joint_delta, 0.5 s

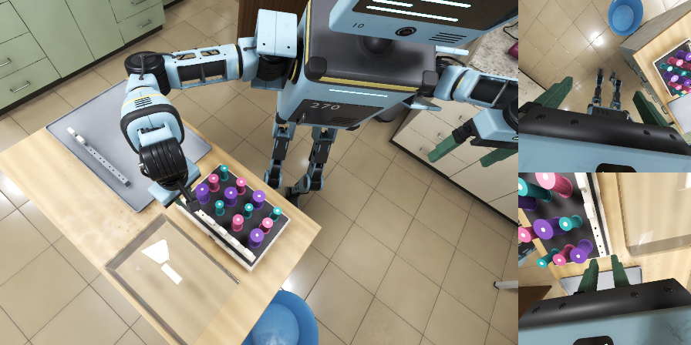R joints 99 76 -64 102 93 -104 -26, 434 -459 1032, -4 4 -100, 79 -62 -6, 24. L joints 144 28 -77 91 -59 115 -107, 412 128 1285, 0 0 -100, 0 -100 0, 110. Torso joints 445. Base. Camera 695 -343 1692, -46 11 -88, -1 99 13

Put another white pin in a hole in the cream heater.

R456658513472511535320506
